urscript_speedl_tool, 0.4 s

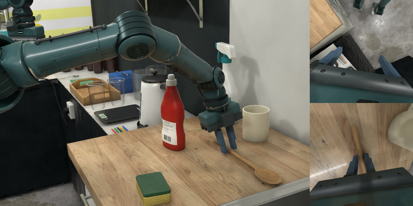R 186 463 993, 24 97 -3, 90 -21 38, 21. L -416 237 1213, 0 100 0, -93 0 36, 110. Camera 480, -2 31 95, 100 5 0

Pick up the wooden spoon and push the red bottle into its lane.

speedl(in_tool([0.000, -0.001, 0.002, 0.00, 0.00, 0.00]), a=5) # right
rq_move(255) # right
speedl(in_tool([0.000, 0.000, 0.000, 0.00, 0.00, 0.00]), a=5) # left
rq_move(0) # left
